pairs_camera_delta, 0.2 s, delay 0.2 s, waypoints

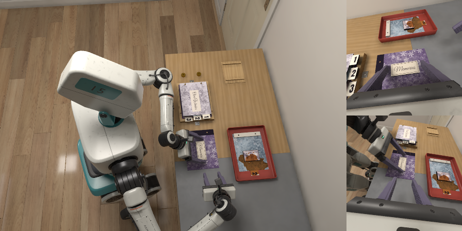R 177 275 1291, -7 -29 95, 100 -7 5, 54. L 142 173 1429, 66 27 70, 8 90 -42, 116. Base. Camera 2193, 1 -42 -91

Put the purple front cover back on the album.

R: rotation rx=-0.1 ry=+0.2 rz=-0.1 | L: position x=+2 y=+2 z=+4 rotation rx=+0.0 ry=+0.0 rz=+0.1 | base forward=+0 left=+0 turn_left=+0.0
